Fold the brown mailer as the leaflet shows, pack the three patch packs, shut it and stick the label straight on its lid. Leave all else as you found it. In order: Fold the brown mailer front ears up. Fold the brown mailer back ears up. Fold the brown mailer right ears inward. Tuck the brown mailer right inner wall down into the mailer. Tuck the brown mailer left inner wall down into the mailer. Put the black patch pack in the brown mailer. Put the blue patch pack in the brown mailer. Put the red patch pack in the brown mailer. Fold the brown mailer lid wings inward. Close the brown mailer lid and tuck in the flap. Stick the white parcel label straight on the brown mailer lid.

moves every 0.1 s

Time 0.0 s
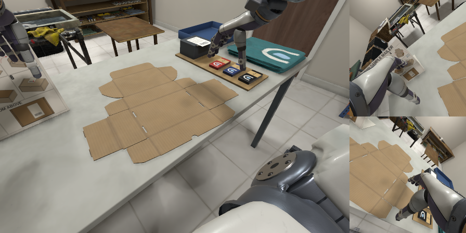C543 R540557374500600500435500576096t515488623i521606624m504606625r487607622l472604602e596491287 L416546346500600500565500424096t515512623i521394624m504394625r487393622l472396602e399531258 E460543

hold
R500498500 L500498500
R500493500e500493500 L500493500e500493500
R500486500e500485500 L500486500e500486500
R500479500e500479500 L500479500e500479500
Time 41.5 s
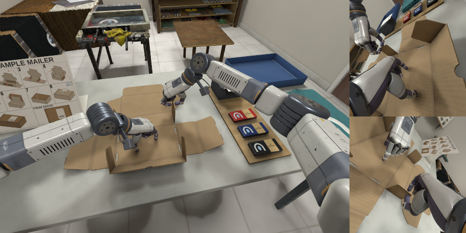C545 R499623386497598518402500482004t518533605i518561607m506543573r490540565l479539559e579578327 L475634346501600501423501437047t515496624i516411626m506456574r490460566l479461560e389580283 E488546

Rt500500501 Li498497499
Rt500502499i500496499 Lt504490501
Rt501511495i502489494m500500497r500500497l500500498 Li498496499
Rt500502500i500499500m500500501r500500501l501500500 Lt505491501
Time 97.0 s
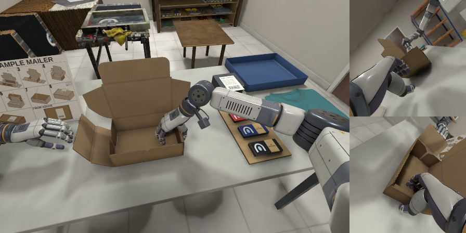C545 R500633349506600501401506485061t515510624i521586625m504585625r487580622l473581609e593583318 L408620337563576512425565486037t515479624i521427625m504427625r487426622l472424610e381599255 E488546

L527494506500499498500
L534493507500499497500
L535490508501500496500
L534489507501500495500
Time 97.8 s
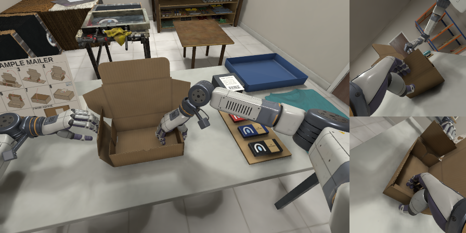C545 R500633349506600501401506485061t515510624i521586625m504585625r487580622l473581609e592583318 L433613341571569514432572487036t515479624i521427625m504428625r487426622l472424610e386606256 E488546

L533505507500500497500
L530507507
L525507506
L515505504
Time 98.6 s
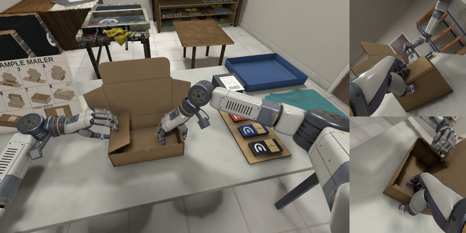C545 R500633349506600501401506485060t515510624i521586625m504585625r487580622l473581609e593583318 L447615344573567514434574487037t515480624i521427625m504428624r487426622l472424610e392610258 E488546

L505503502498500508500t500493499i500503499m500501500
L507504502497500513500
L508505502497500516500i500502500
L509506503496500518500
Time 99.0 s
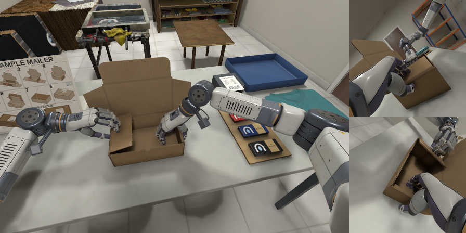C545 R500633350506600501401507485060t515510624i521585625m504585625r487580622l473581609e593583318 L447616344562578513424563485034t515478624i521430624m504428624r487432622l472430610e389607259 E488546

L509507503496500520500e491482510
L509509503498500520500e492483510
L508511503500499520500t501496500
L507514504504499519500t500499500
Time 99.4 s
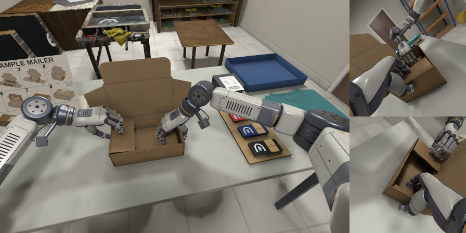C545 R500633350506600501401507485060t515510624i521585625m504585625r487580622l473581609e593583318 L449618345538592511410540483034t515478624i521430625m504429624r487432622l472430610e386600263 E488546

L506515504507499518500i500499500m500498501r500501500
L504516504511499516500t500492499i500502500m500500501l500501500
L502516504514498514500t500490499
L500515503516498512500m500501500
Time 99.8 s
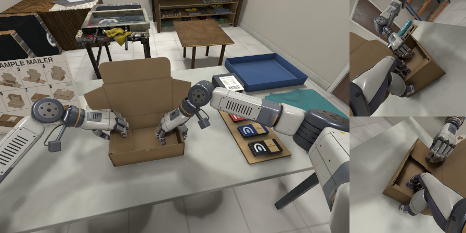C545 R500633350506600501401506485060t515510624i521585625m504585625r487580622l473581609e593583318 L449623346516596525403520485036t515480624i521429625m504428625r487433622l472431610e384598263 E488546

L499514503516498512500t500490499i500503500
L499513502516497512500t500490498i500503499m500501499
L499512502516496512500t500489498i500505499m500502499r500501500l500501500
L498512501517496510500t500489498i500506499m500503500
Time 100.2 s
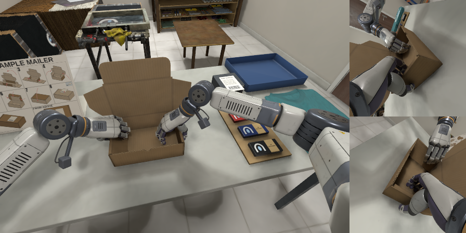C545 R500633350506600501401506485060t515510624i521585625m504585625r487580622l473581609e593583318 L448627347500589545402508484030t515475624i521431625m504430624r487433622l472431610e382600257 E488546

L496510501517498508500t501489498m500502500
L496508500515499505500t501489498i500506499m500502500r500501500l501501500
L496506500512500503500t501488498i500506499m500503500r500502500l501502500
L497505501509501501500t501489497i499507498m500503499
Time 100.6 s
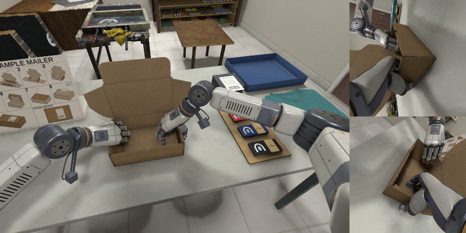C545 R500633350506600501401506485061t515510624i521585626m504585625r487580622l473581609e592583318 L447628347492577563402504483022t515470623i521433625m504433625r488435622l473433610e380602250 E488546

L496504501507501501500t502488497i499509498m500503499r500502500l500502500
L496504502505501500500t502487496i500511497m500503499r500502500l500502500
L496503502503501500500t502486496
L496503502501501500500t502485496i500513497m500503500
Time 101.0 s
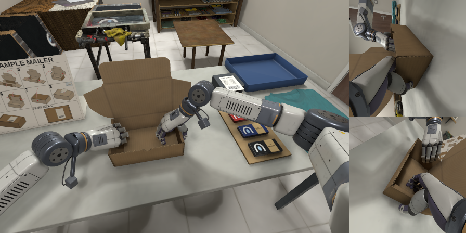C545 R500633350506600501401506485061t515510624i521585626m504586625r487580622l473581609e592583318 L447628347494572569401506485020t515469623i521433625m504435624r488437622l473435610e379602247 E488546

L496502502500501500500
Lt502483495i499515496m500504499r500501500l500501500
L497502503500500500500t502482494i499517495m500505498r500502500l500502500
Lt502481493i499518495m500506498
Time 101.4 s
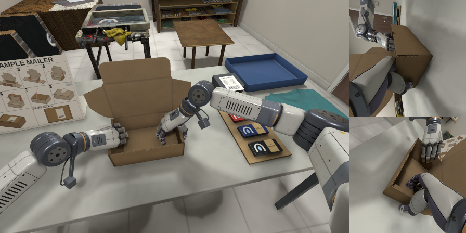C545 R500633349506600501401506485061t515510624i521585625m504585625r487580622l473581609e592583318 L446628347495572569401506486018t515468623i521434625m504436624r488438622l473436610e379602246 E488546

Lt502479493
Lt503478492
Lt503477491i499518494m500505498
Lt503475491i499519494m500506498r500501500l500501500
L497502502500502499500t503474490i499520493m500507498
L496501502501504496500
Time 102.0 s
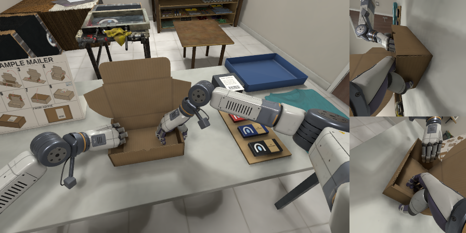C545 R500633350506600501401506485061t515510624i521585625m504585625r487580622l473581609e592583318 L446628347496572570401507487017t515468623i521434625m504437624r487439622l473438610e378601246 E488546

L495500503501506494500t503472488i499521492m501507497r500501500
L495501503501508492500i499522492m501508496r501505498
L496503503502507493500t504472488i500523492m501509496r501506498
L497508502
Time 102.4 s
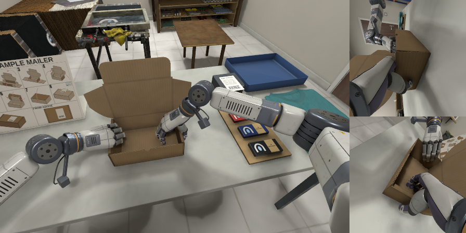C545 R500633349506600501401506485060t515510624i521585625m504585625r487580622l473581609e593583318 L446628347510570571401517497012t515465622i520437625m504438624r488440621l473438610e377600244 E488546

L499510502t503472487
L499511502
Lt503470486i498520492r500506498
hold
Lt505467483r500505498
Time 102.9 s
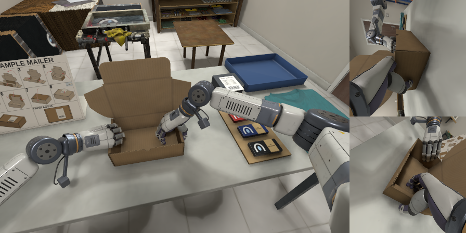C545 R500633350506600501401507485061t515510624i520585626m504586625r487580622l473581609e592583319 L445629348510570571402518497011t515464622i521438625m504439624r487440622l473438610e377600245 E488546

L499511502
L499514502
L499518502
L499522502
L499526502
L499526502
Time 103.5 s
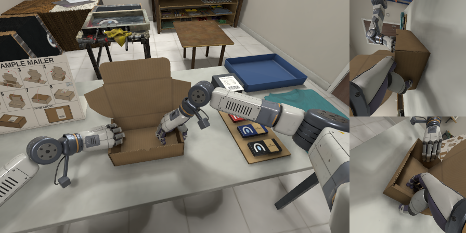C545 R500633350507600502401507485061t515510624i520586626m504586625r487580622l473581609e592583319 L445629348510570571402518496011t514464622i521438625m504438624r487440621l473438610e377600245 E488546

hold
L499526502
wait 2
L500526502499499504500
L501526502499497507500
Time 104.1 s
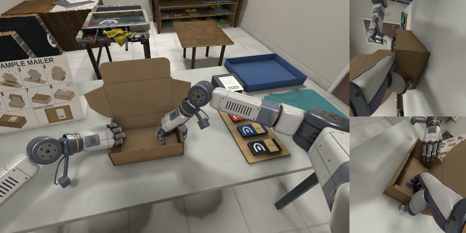C545 R500633350507600502401507485061t515510624i520586626m504586625r487580622l473581609e592583319 L445629348509570570402518494011t514464622i521437625m504438624r487440622l473438610e377600246 E488546

L501526502499495508500e503503502
L502526502498494509500
L502527502498493510500
L502526502498493510500
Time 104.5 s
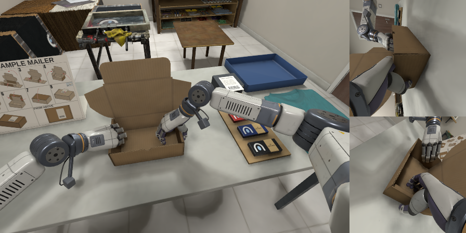C545 R500633350507600502401507485061t515510624i520585625m504586625r487580622l473581609e592583319 L446629348497571570401508487011t512464622i521437625m504438624r487440621l473438610e377600247 E488546

L501526502498493509500
L501524502497493509500
L500518502
L498512503497499502500
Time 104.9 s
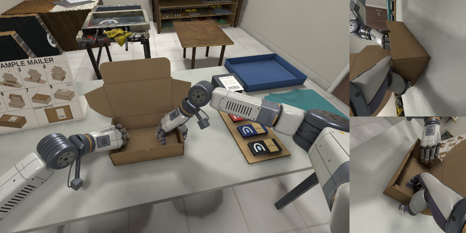C545 R500633350507600502401507485061t515510624i520585625m504586625r487580622l473581609e592583319 L446630348485571569402500479012t511465622i521438625m504439623r487441621l473438610e380603248 E488546

L497505503498502498500
L497499502499504496500
L500497502501507494500t508470485i499513495r501504499
L500497502502508493500i499513494
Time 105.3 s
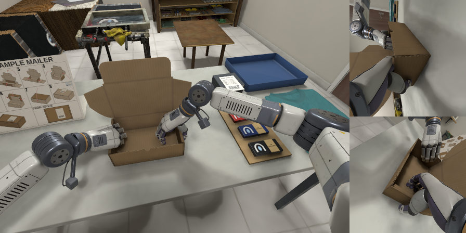C545 R500633349506600501401506485060t516510624i521585625m504585625r487580622l473581609e593583318 L445629347491572568401504484004t513462621i521443624m505442622r488442621l473438610e378600246 E488546

L500500502502506494500
L500504501502504496500t506470484
L500505501
Lt505470484r500503499
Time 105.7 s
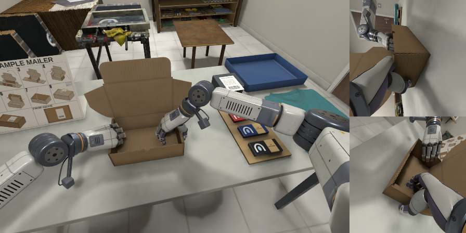C545 R500633349506600501401507485060t516510624i520585626m504585625r487580622l473581609e592583318 L445629347498572570401509488004t513462622i521444623m505442622r488442621l473438610e377599246 E488546

hold
hold
L501512501
L501518501
